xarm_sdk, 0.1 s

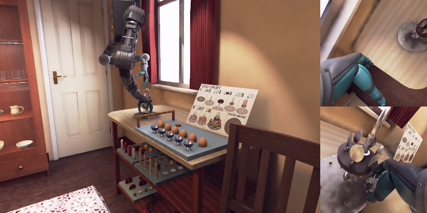R 110 -128 58, -1 1 -100, 93 -37 -1, 57, tips 15 11 124, 24 83 126, 6 83 125, -10 40 65. L 143 242 243, -70 11 -71, -71 5 70, 96, tips 15 12 123, 21 -106 124, 4 -106 125, -13 -107 122. Base. Camera -224 -1690 436, 27 94 -21, 96 -28 -1
right.set_servo_cartesian([109.7, -128.0, 57.6, -179.4, -0.2, 68.5])
right.set_gripper_position(505)
right.move_thumb(14.9, 10.9, 124.5)
right.move_index(23.8, 83.0, 125.7)
right.move_middle(6.4, 82.8, 125.3)
right.move_ring(-9.8, 40.0, 65.0)
left.set_servo_cartesian([143.1, 241.6, 242.8, 135.4, 2.3, -96.4])
left.set_gripper_position(850)
left.move_thumb(15.1, 12.0, 123.1)
left.move_index(21.1, -105.7, 124.2)
left.move_middle(4.0, -106.2, 125.3)
left.move_ring(-12.5, -106.9, 121.6)
base.move(0.0, 0.0, 0.0)

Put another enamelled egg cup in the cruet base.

right.set_servo_cartesian([111.4, -133.1, 75.9, -179.4, -0.2, 68.2])
right.set_gripper_position(516)
right.move_thumb(14.6, 10.7, 124.4)
right.move_index(23.8, 83.7, 125.7)
right.move_middle(6.4, 83.6, 125.3)
right.move_ring(-9.8, 40.0, 65.5)
left.set_servo_cartesian([143.1, 241.5, 242.8, 135.4, 2.2, -96.4])
left.move_thumb(15.0, 11.9, 123.1)
left.move_index(21.1, -105.6, 124.2)
left.move_ring(-12.6, -106.9, 121.5)
